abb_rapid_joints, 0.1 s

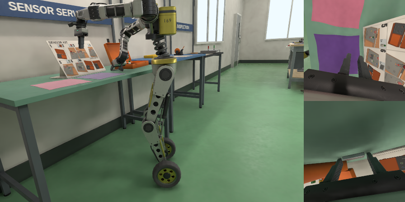R joints 72 41 -129 116 -160 105 152, 375 -313 836, 50 -67 -55, 80 60 0, 66. L joints 89 -4 -82 53 -104 98 104, 539 -22 1031, 10 12 -99, 74 -67 -1, 20. Torso joints 458. Base. Camera 22 1366 1011, 3 -96 -28, -100 -1 -5
T_ROB_R: MoveAbsJ [71.9,40.8,-128.6,116.2,-159.6,105.0,152.3], vmax, fine, tool0;
T_ROB_R: g_MoveTo 66.4;
T_ROB_L: MoveAbsJ [89.3,-3.9,-82.4,53.5,-104.0,98.4,103.6], vmax, fine, tool0;
T_ROB_L: g_MoveTo 19.9;
Set_torso [457.9];
Set_base [0.0,0.0,0.0];

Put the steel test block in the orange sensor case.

T_ROB_R: MoveAbsJ [70.3,38.4,-129.2,114.5,-160.9,108.5,153.7], vmax, fine, tool0;
